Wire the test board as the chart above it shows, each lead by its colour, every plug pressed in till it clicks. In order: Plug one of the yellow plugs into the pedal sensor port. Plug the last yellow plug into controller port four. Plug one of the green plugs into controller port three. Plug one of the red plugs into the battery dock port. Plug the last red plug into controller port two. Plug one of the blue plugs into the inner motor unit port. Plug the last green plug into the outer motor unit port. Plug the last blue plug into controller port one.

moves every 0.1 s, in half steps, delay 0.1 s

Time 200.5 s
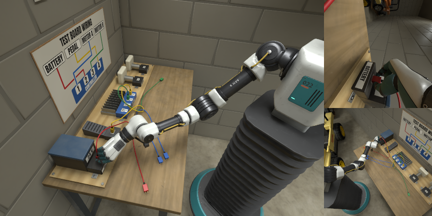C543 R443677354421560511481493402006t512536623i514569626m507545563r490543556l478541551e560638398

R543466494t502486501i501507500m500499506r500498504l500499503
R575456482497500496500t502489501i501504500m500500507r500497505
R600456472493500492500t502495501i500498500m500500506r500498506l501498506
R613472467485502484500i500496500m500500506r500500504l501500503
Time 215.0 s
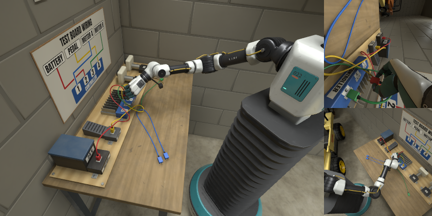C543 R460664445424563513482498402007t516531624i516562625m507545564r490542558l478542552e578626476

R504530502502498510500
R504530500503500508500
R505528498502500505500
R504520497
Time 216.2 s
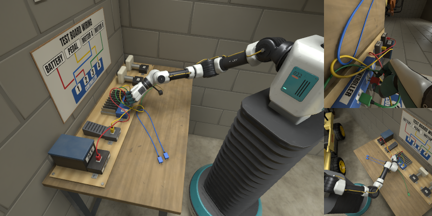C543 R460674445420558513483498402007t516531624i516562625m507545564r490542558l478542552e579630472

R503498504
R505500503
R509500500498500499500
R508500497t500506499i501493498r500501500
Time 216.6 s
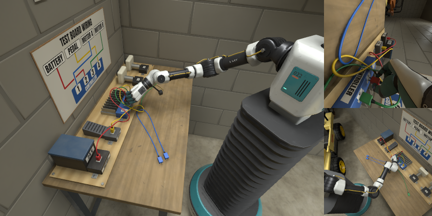C543 R460674445420558513483498402007t516531623i515562625m507545564r490542558l478542552e580630473

R504502497t500508499i501492498m500500499r500501499
R499504497499500502500t500509498i501490497l500500499
R498506499497500501500t501511497i502489497
R499506502t502512496i502487496m500500499r500501499
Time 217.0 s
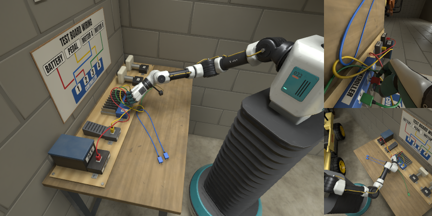C543 R460674445419558512483497402007t514532624i515562625m507545564r490542557l478542552e580630473

R501506503498500499500t502513496i502485495
hold
hold
hold
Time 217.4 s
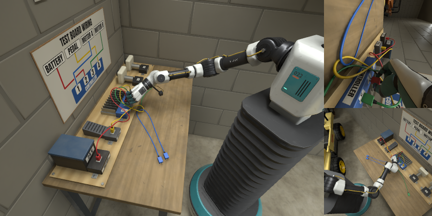C543 R460675446419558511483495402006t514533623i515562625m507545563r490543556l478542551e580630473

Rt504523491i505475490m500500501
R500508500500498500500t506535483i508464481
R501510503498492499500t506536482i508463480
R500510504498488499500
R501512503499502497500t507536482i508462479m500500499
R502514501499520497500
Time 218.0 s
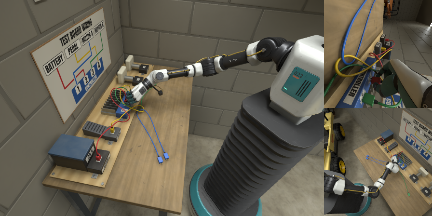C543 R460675446419558506488494401004t514535623i515563625m507545564r490543556l478542551e578628473

R504518502498514499500
R502518505498492499500
R500518509499482497500
R499522506499500497500
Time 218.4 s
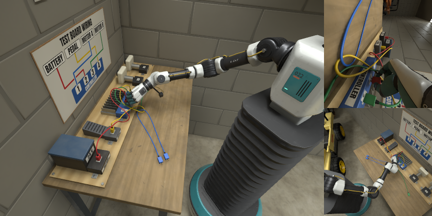C543 R460676446418557508485492402003t512536623i515564625m507545563r490543556l478542551e578628473

R500524504497518496500
R502528505497510496500
R500520509498490499500
R502516510500488500500
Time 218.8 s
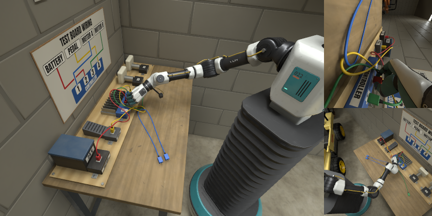C543 R460678446419558510480489403002t511538622i515565625m507545563r490543556l478542551e579630472

R502516505501502498500
R502512501t509531483i509457478
R501506498504504497500
R501504498505500498500
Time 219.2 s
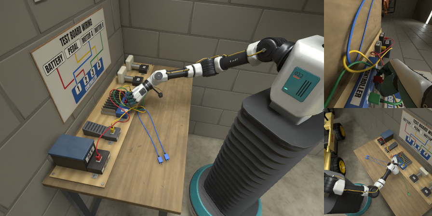C543 R460678447419558507483488402002t510539622i515566625m507545563r490543556l478542551e579629473

hold
hold
R503498499
R503492499t507526488i507462483m500500501r500499501l500500501
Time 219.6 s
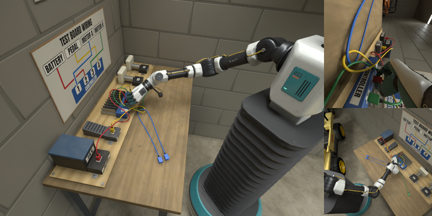C543 R460678447419558508483490402002t511539622i515566625m507545563r490543556l478542551e579629473

R501492498t505508497i503481494m500499505r500498503l501498503
R504490500t504489502i501500499m500499510r500499505l501497505
R522480500t503485502i500506500m500499507r500498508l501499504
R542468496501500498500t503484502i500506500l500499503
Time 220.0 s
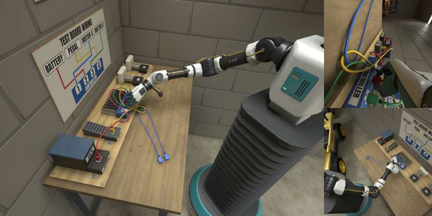C543 R460677447419558508483490402007t514534623i516567625m507543569r490541560l479539555e580629475

R566462478500500491500t500491501i499505500m500500502
R577466454498500481500t500498500i499502500m499500503r500500502l500500502
R575478425494502471500i499500500l501500502
R566488403491504463500
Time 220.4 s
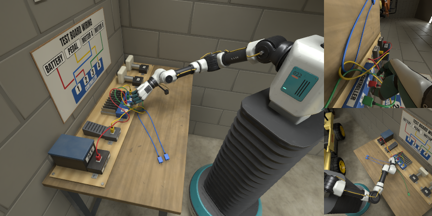C543 R471672443423563508483491402021t515522624i515572625m507543572r490540565l478539557e587625483

R558490390491508458500i500498500l501500502
R555480389490512455500l500500501
R556466396487518456500
R555454402487524456500
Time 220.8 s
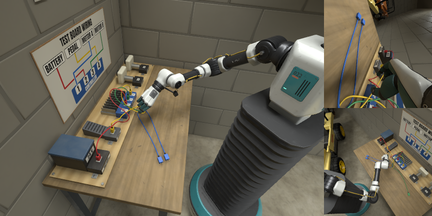C543 R484670423443582506476491403020t515523624i515572626m506543574r490540566l479539559e588632477

R551450411482528458500
R544452421477530460500
R534468438470530466500
R524484454464528469500
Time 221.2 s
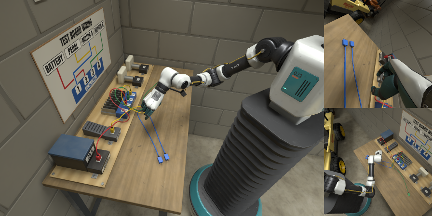C543 R495662405469595503456489411020t515523624i515571626m506543574r490540566l479539559e585641463

R515502467460526472500
R509516480458526476500
R507526486458528476500
R508530488459530474500
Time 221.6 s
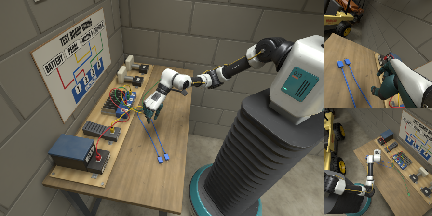C543 R499662397487598482438478425020t515523624i515571626m506543574r490540566l479539559e586641463

R510532487462530473500
R517534484465530470500
R523534475469530468500
R527532462473528463500
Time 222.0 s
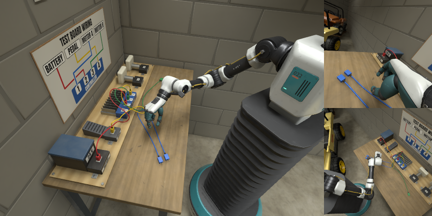C543 R502668394500591458419475446020t515523624i515571626m506543574r490540566l479539559e591643465

R535532446477526460500
R538528429480524457500
R532528429488518465500
R520528434493510477500
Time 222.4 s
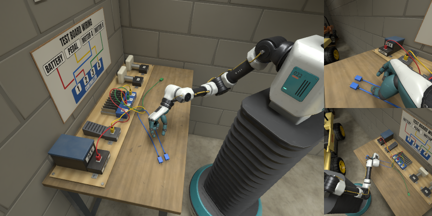C543 R508675384514580442407491466020t515523624i515571626m506543574r490540566l479539559e596650455

R508526455
R502518472
R500510487
R499504493500500500500
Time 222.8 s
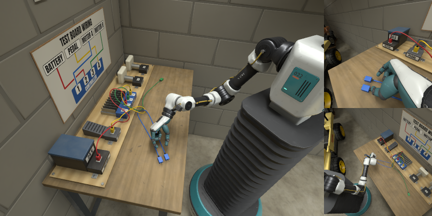C543 R511680373519577439405500470020t515523624i515571626m506543574r490540566l479539559e598655442

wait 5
R503498499
hold
R503500499
hold
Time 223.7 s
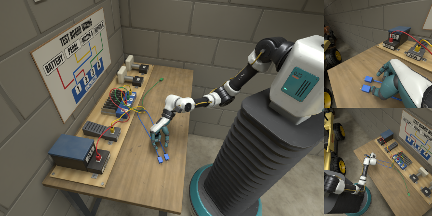C543 R511681373519577439405500470020t515523624i515571626m506543574r490540566l479539559e598655441

hold
hold
R515506496500498500500t500503499i501496499
R526516492t501516497i502483496m500500499r500500498l500501499
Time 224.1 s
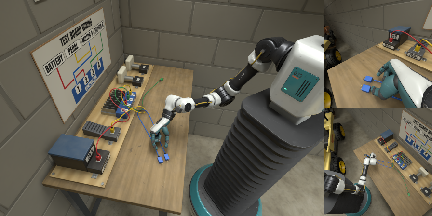C543 R511681373519577439405500470020t515523624i515571626m506543574r490540566l479539559e598655441

R532526484500496500500t500505499i501494499m500501500r500500499l501500500
R529530476500496500500t501518495i502482495m500500498r500500498l501500499
R521530474500496500500t500500501i500501501m500500501r500500501l500500501
R516526476t499494502i498507502l500500501
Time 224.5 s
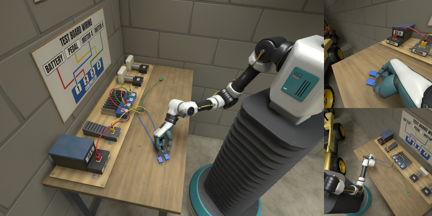C543 R516687370521576439405500468000t516536621i517556622m506543572r490540565l479539559e603657439

R508518484
R506516492t499492502i498512503
R504518495i498513503
R506520496i498512502
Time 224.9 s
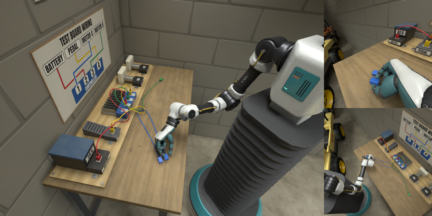C543 R517689367520576439406499467014t515527624i516568625m506543574r490540566l479539560e605658435

Ri498505501
R501500498i499502501
Ri499499501
Ri500499500
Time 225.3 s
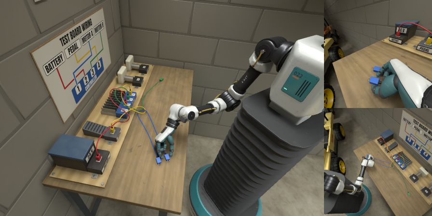C543 R518691367521576439406500467016t515526625i515571626m506543574r490540566l479539560e605658435

Ri500498500
R501500498t500506500i501490499
R503496499
R503494499i501490499
Rt500506500i501493500
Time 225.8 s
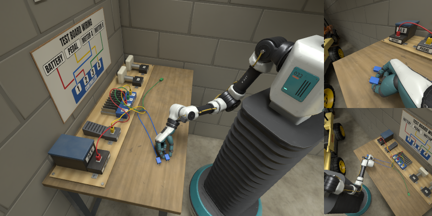C543 R518691367521576439406500467008t515530625i516563626m506543574r490540566l479539560e605658435

Rt500505498i500495498
Rt501511496i501490496m500500498r500500498l500500498
Rt501516494i502484494m500500497r500500497l501500497
Rt502517495
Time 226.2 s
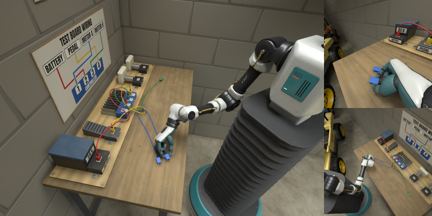C543 R518690367521576439406500467006t515531624i515561625m506543573r490540565l479539559e605658435

Rm500500497r500500497l501501497
Rt502516495m500500497r500500497
Rm500500497l500500498
R501498498i503484494m500500497r500500497l500500498
hold
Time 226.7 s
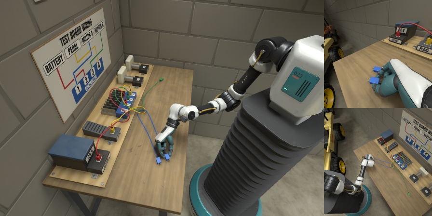C543 R518690367521576439406500467006t515532624i515561626m506544569r490540561l479540555e605658435

Rm500500497r500501497l500501498
hold
Rm500500497r500501498l500501498
hold
R501494498
R501476498m500501498r499501499l500501499
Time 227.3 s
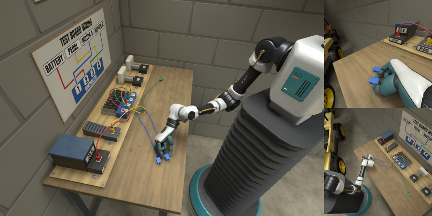C543 R518690367521576439406500467006t515531624i516561625m506544564r490541557l478541552e605658435

R499452497
R495420496499498502500
R494398495496498503500r500502499
R496386494496498503500
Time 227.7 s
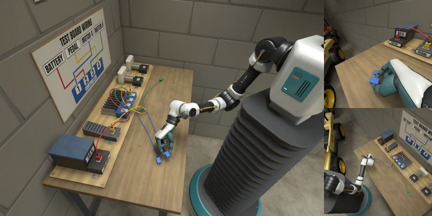C543 R517682367521576439406500467006t515531624i516561625m506545563r490542556l478542551e604657435

R500394496498498504500
R505432498500498500500
R509474504504502497500
R509496504
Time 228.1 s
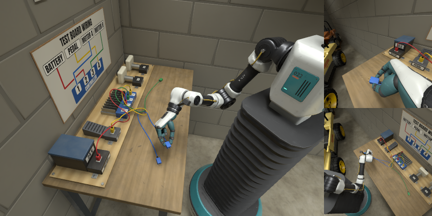C543 R517663366521576438406498466006t515531624i516561625m506545562r490543556l478542551e598656437

R506492501502502496500
hold
hold
R501496498
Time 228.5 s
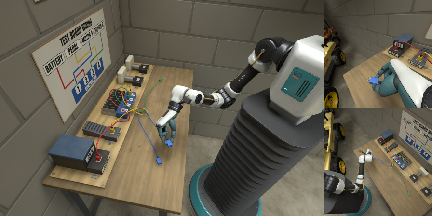C543 R518662367522576439406500467006t515531624i516561625m506545562r490543556l478542551e598656437

hold
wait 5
B499499500
B495494500
R501496498 B490488500
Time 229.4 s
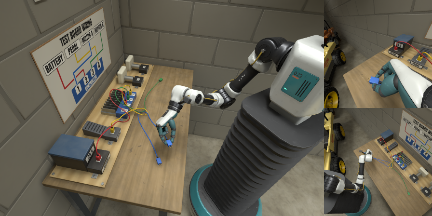C543 R518662367522576439406500467006t515531624i516561625m506545562r490543556l478542551e598656437

Rt503515495i502485495 B486482500
B482478500
B477473500
B474469500
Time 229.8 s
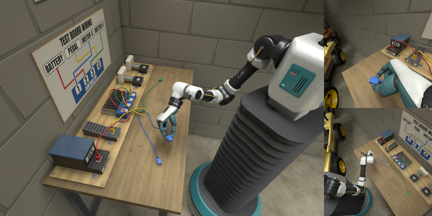C543 R519662375522576439406500467006t516531624i516561625m506545562r490543556l478542551e599655447

B473467500
B472466500
B472466500
B473467500
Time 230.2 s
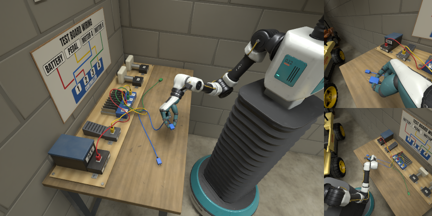C543 R523662396522576439406500467006t517532624i516561626m506545562r490543556l478542551e603656468

B475470500
B477473500
B481477500
B486482500
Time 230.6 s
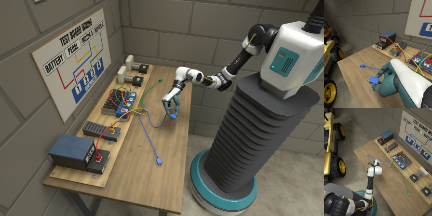C543 R525662410522576439406500467006t517532624i516561626m506545562r490543556l478542551e606656480

R500500496502500501500 B490487500
R498500495t500515495
hold
hold
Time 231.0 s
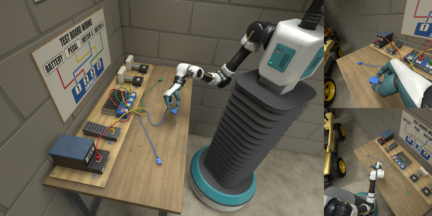C543 R527662418521577439406500467006t517532624i516561626m506545562r490543556l478542551e607656487

hold
hold
hold
hold
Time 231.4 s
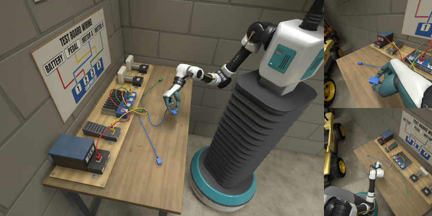C543 R526662416521577440406500467006t516532624i516561626m506545562r490543556l478542551e607656487

hold
hold
hold
hold
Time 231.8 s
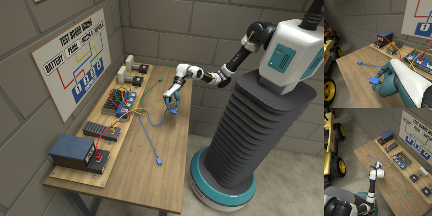C543 R526662417521577439406500467006t516532624i516561626m506545562r490543556l478542551e607656487

R495504515499494506500
R488510534501486516500
R476512555507474523500
R466504563514468527500
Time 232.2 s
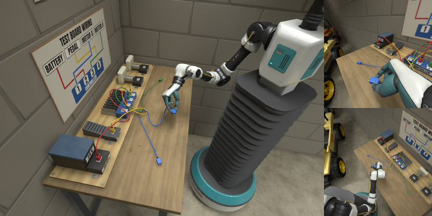C543 R525664421520578441408494461006t516531624i516561626m506545562r490543556l478542551e604653497

R459494558524466525500
R458484547531466523500
R463476536535468519500
R468474531538468513500
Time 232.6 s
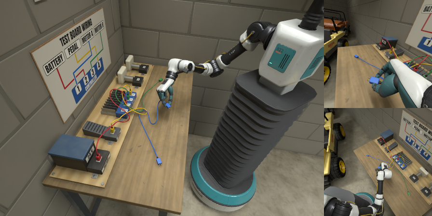C543 R516663433517590460421488439006t516532624i516561626m506545562r490543556l478542551e593645503

R471474533537468511500
R474476536534466512500
R478480543532462513500
R480486548529460514500
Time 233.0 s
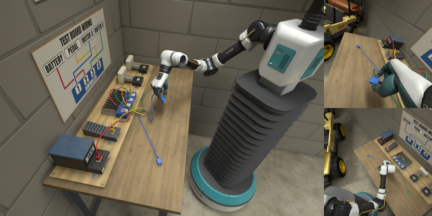C543 R511660440516597484436498423006t516532624i516561626m506545562r490543556l478542551e585642499

R477498558523458517500
R475510566517456521500
R471522575508456526500
R469526580503460530500
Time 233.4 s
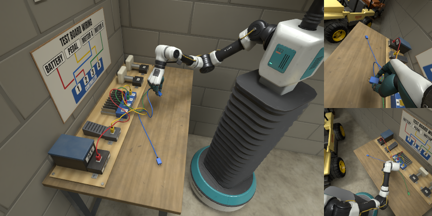C543 R505660454504600504463505407006t516532624i516561626m506545562r490543556l478542551e580636504

R464530594498466537500
R462526599496472542500
R457520606494478546500
R454508607495486548500
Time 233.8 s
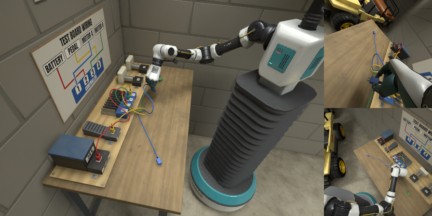C543 R496667473478597501484497401006t516532624i516561626m506545562r490543556l478542551e584627522

R450494611500494551500
R450482611504502553500
R449472608506506552500
R449466604510510549500
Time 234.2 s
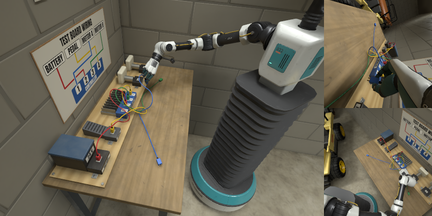C543 R486666492450586499489493401006t516532624i516561626m506545562r490543556l478542551e587615534

R455466590512512541500
R466476572511512532500
R479496545509508522500
R490516522505506513500
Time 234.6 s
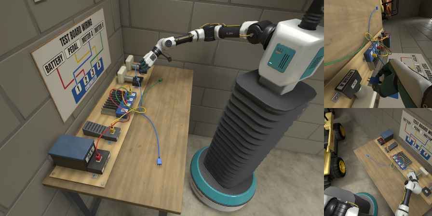C543 R476660511428569509484496401006t515532624i516561626m506545562r490543556l478542551e589604542

R497522505
R501518498501502503500
R502510496502500501500
R504506497
